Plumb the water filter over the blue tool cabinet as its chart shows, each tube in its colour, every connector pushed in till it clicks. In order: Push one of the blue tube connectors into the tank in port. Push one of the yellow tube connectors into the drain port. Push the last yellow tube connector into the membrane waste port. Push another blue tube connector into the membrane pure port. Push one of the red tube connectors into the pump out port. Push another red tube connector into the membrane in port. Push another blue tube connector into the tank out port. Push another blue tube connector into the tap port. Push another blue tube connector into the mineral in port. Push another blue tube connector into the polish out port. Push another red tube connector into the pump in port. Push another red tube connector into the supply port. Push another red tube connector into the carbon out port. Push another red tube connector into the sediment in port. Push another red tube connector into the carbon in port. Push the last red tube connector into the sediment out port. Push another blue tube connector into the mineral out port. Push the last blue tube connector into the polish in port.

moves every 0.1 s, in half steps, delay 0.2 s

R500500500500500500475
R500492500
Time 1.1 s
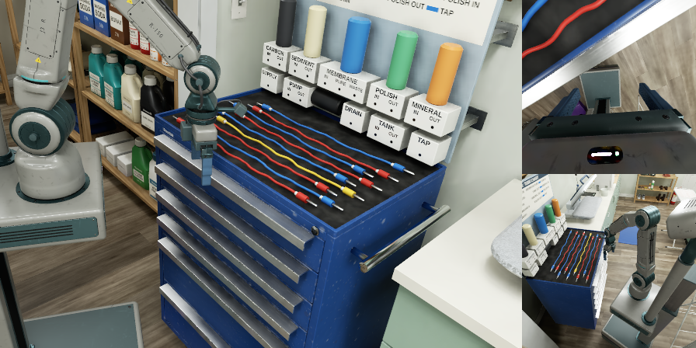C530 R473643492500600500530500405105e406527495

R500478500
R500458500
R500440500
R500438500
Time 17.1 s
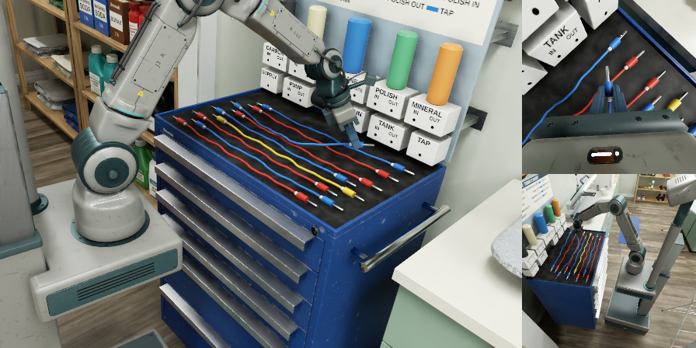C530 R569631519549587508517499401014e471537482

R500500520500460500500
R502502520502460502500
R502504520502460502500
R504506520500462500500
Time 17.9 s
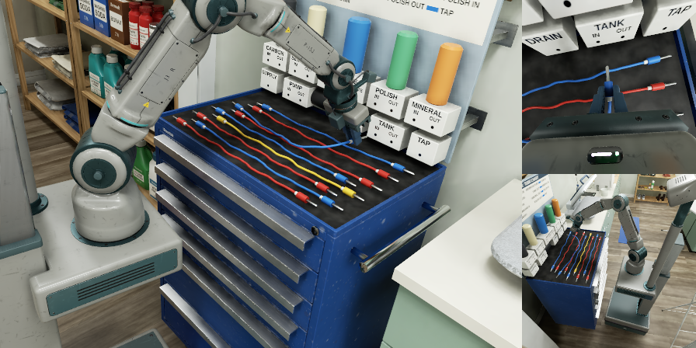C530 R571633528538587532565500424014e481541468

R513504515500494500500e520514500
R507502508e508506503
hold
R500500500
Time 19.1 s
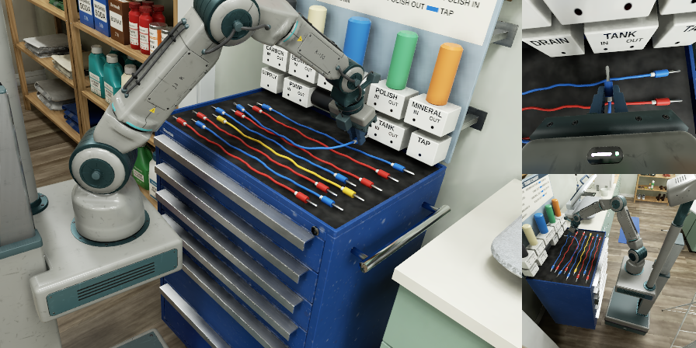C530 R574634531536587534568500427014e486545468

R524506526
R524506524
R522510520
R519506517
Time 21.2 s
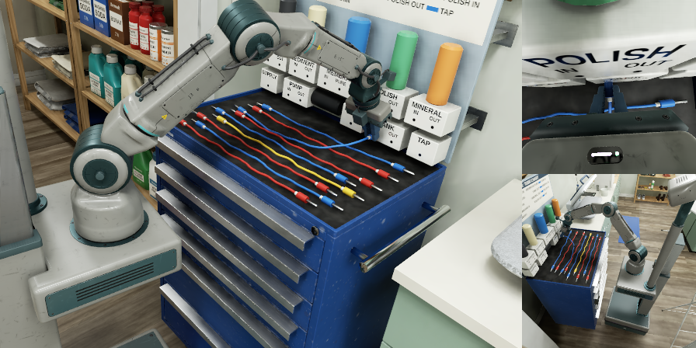C530 R585636542535588532568500427014e497556477

hold
hold
R502500504502500498515
R500498502
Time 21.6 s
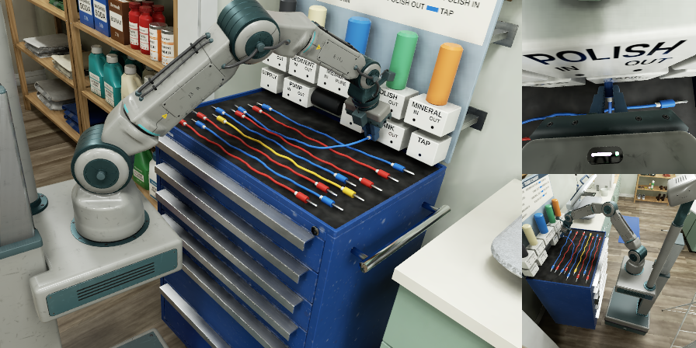C530 R585636542536588533568500427014e496555477

R496490496
R489480489
R483466481502502500500
R478462476502506500500
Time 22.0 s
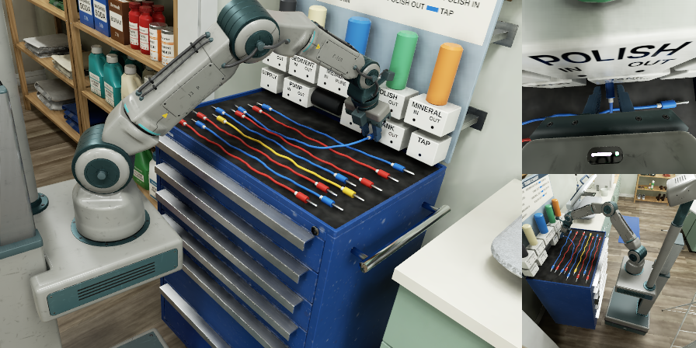C530 R584634542537587533568500427029e495553476

R475466466500516500500
R477480458500524500500
R478492456500532500500
R478500452500536500500
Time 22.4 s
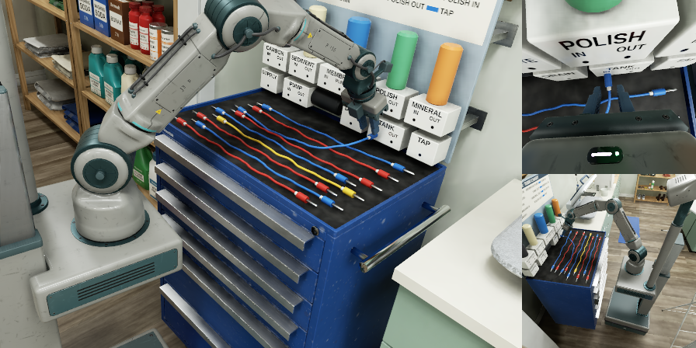C530 R580628535540587530560500420029e487546474

R478502452498538500500
R480504449498540500500
R480504451500540500500
R480506451500538500500
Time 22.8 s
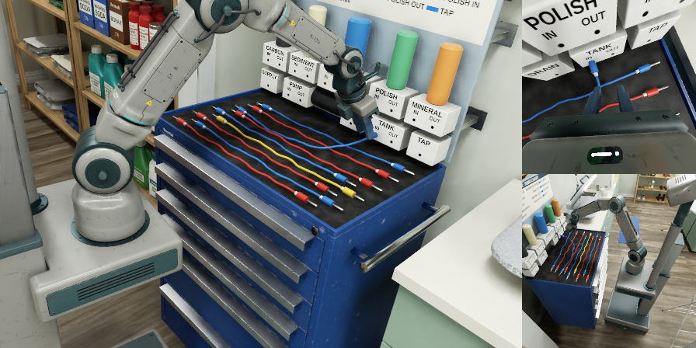C530 R576628526546587519539500408029e477540477

R480504451500538500500
R482504451500540502500
R482504451498540502500
R482506449498538500500
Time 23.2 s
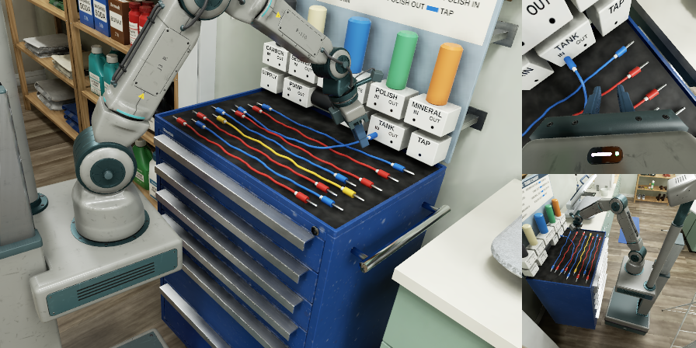C530 R571629514550587505508501400029e471537480

R482506451500538500500
R482504451500540500500
R482504451498540500500
R482504451498538500500
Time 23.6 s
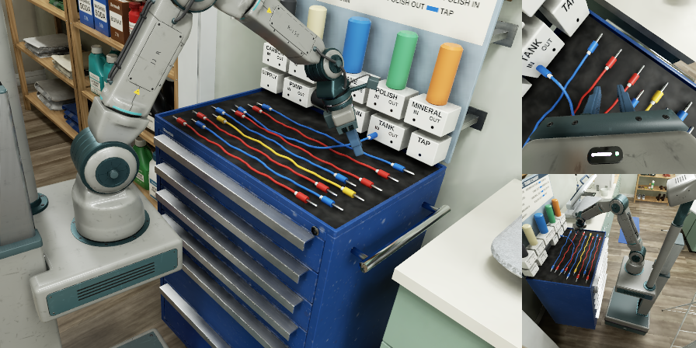C530 R568630505549587492484501401029e467536484

R484504451500538500500
R484506449500538500500
R484506451500538500500e500502502
R484504451498538500500e504502502
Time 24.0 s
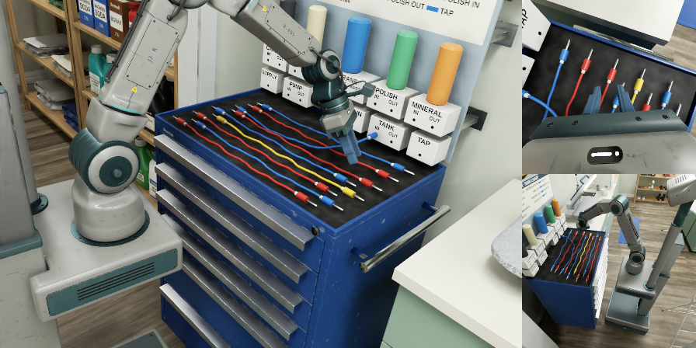C530 R564631494544587477454500411029e465536486

R486504451500538500500
R489504457500534500500
R491504467500526500500
R492502479498516500500
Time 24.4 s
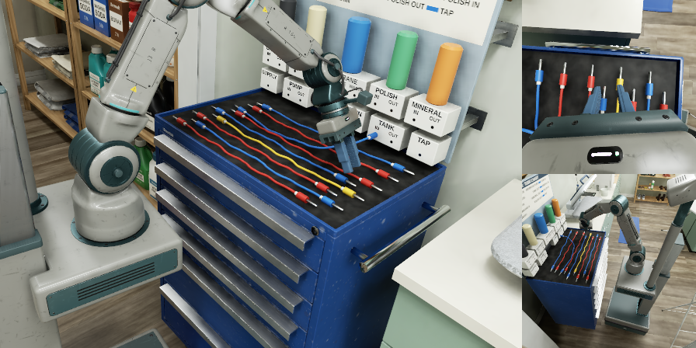C530 R561632484537587466432501427029e466536486

R495500490498508500500
hold
hold
R502500500
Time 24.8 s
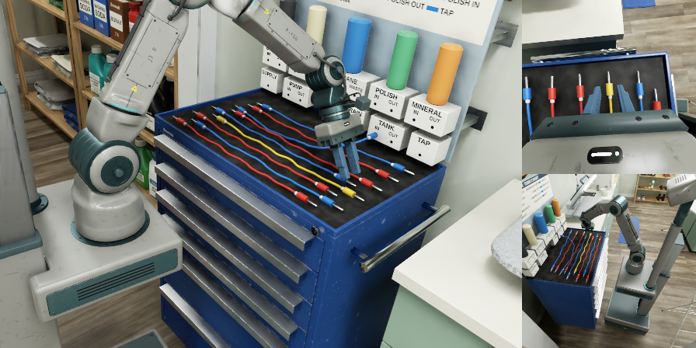C530 R560632481534586463426500433029e466536487

hold
hold
R500510500502500500500
R502522498
R502534496
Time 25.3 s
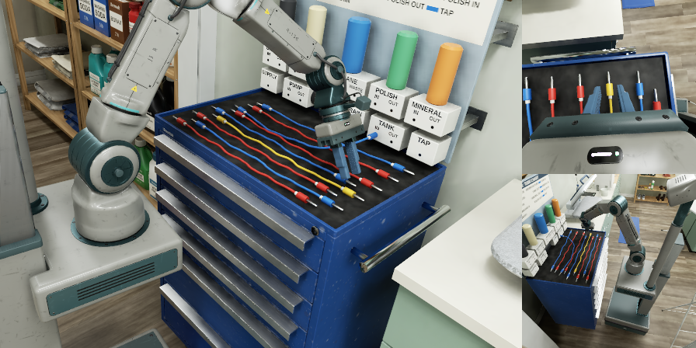C530 R560633481534587463426500432029e466536487

R502542498500502502500
R500540498
R502532500
R500520498
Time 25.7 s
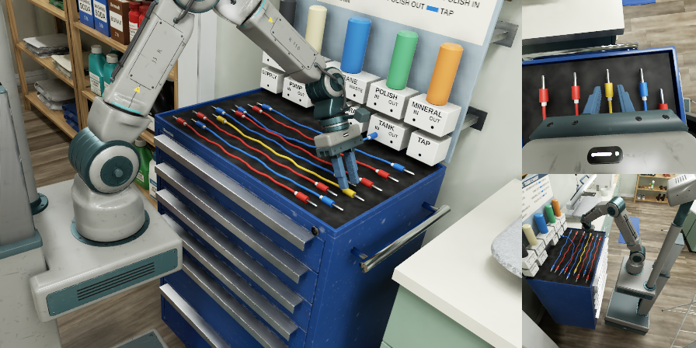C530 R560641481533587463426500433029e470539489

R500512500
R500506500
hold
R500502500500500500471
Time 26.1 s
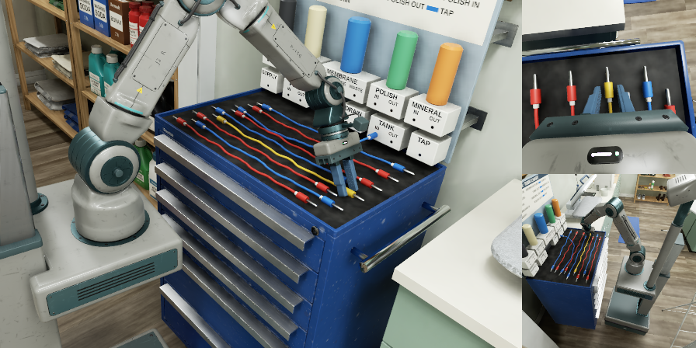C530 R560644480533587463426500433029e471540491

hold
hold
hold
hold
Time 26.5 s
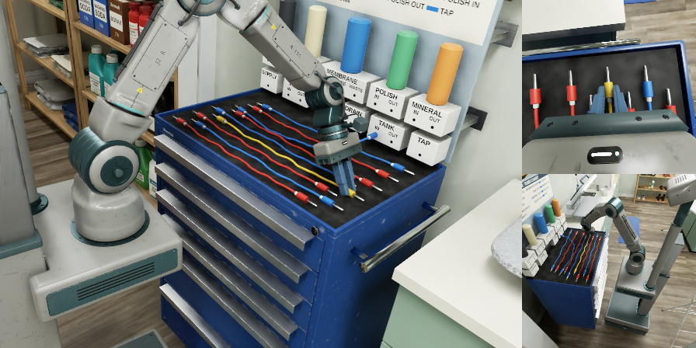C530 R560644480533587463426500433014e471540491

hold
R500494500
R502484500500498500500
R504470504500492500500
R509462509500484500500
R513462517500474500500
R518466525500466500500
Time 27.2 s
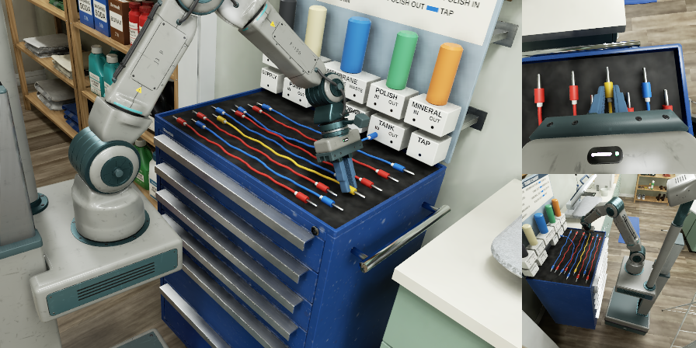C530 R561639481535587465430500429014e469538488

R518472529502462500500
R517478533502460500500
R513486535502460500500
R511492537500460500500
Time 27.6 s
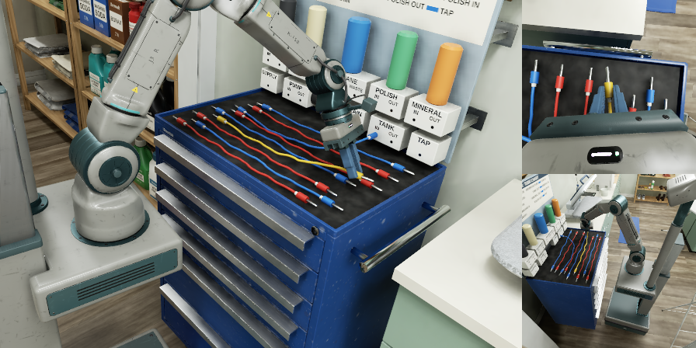C530 R564633486542587474448500415014e467536483

R507496542500462500500
R506496546500462500500
R502496548500460500500
R500496550500460500500
